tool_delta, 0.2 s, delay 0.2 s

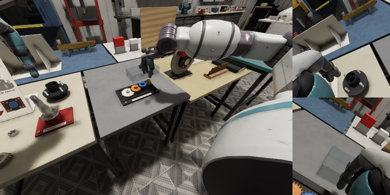R 9 339 591, -3 100 1, -49 -2 87, 35, tips 21 30 153, 30 85 154, 5 86 154. L -431 181 366, 0 100 0, 70 0 -72, 119, tips 22 14 152, 30 -130 154, 6 -130 154. Base. Camera 444, 0 68 73, 100 0 0

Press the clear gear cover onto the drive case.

R475595482502499496501t500500500i500500500m500500500 L500499501500500500500 B500500500
